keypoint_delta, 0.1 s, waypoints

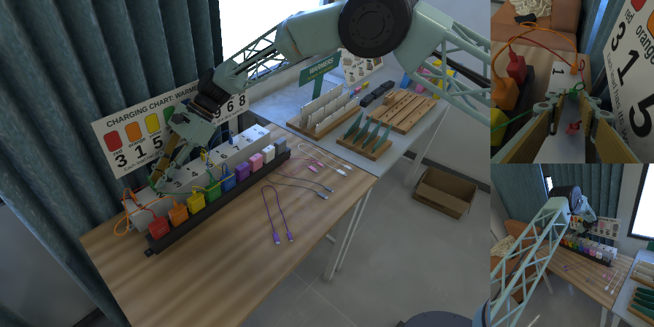R -287 627 639, -56 69 -45, -66 -4 75, 29. Camera 744, -1 66 75, 100 2 0

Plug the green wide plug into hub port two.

R509489508504499495498500502
